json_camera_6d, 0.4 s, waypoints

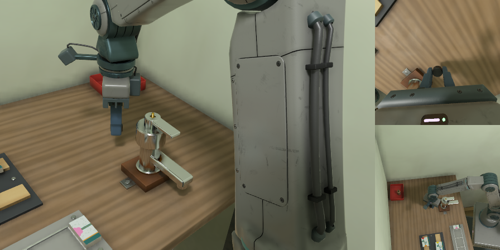R -147 -1 683, -12 83 55, -16 -56 81, 25. Camera 452, 12 -83 -54
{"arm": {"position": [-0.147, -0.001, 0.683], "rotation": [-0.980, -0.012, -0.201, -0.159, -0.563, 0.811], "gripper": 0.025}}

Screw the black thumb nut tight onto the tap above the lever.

{"arm": {"position": [-0.107, -0.049, 0.618], "rotation": [-0.678, 0.338, -0.653, -0.725, -0.455, 0.518], "gripper": 0.000}}
